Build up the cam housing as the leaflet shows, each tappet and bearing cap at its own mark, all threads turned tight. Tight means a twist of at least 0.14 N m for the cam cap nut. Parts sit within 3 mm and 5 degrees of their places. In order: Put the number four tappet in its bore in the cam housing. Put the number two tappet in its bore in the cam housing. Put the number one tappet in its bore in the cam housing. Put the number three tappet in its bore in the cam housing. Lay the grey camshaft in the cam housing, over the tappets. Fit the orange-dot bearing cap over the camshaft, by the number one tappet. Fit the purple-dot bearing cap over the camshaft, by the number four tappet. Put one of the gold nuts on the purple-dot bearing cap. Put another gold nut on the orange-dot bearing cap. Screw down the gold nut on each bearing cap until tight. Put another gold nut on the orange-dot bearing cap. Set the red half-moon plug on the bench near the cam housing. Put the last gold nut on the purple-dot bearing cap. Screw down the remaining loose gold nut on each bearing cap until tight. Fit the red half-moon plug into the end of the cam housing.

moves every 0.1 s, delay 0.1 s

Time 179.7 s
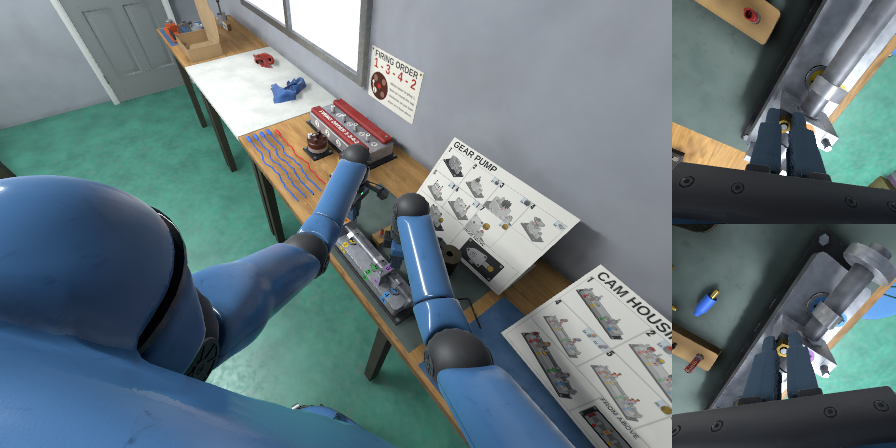C550 R540681361500600501473501404012e544622281 L511681406500600500435500424013e481624331

R499500500500552500500 L501500500500552499500
R500500500500552500500 L501500500500553499500
R500500500500553500500 L501500500500553500500
R500500500500553500500 L501500500500552500500
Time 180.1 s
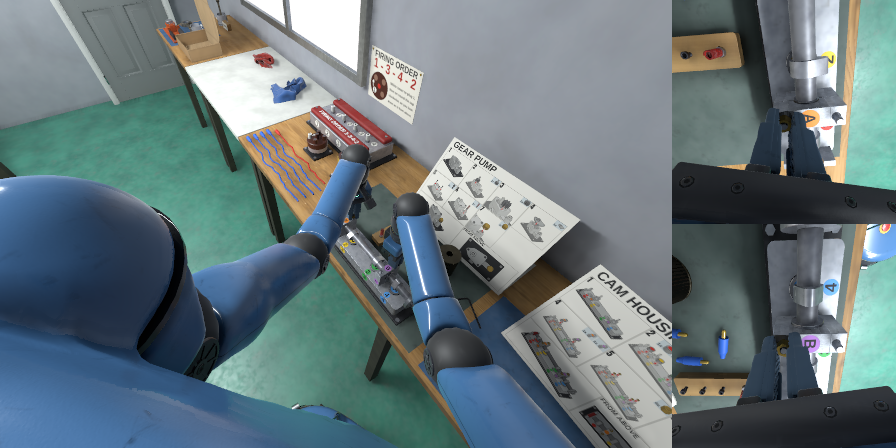C550 R540681361501600500413501450012e544622282 L511681406501600500400501492013e481624332

R500500500500552500500 L501500500500552500500
R500500500500551500500 L501500500500553500500
R500500500500551500500 L501500500500553500500
R500500500500552500500 L501500500500553500500
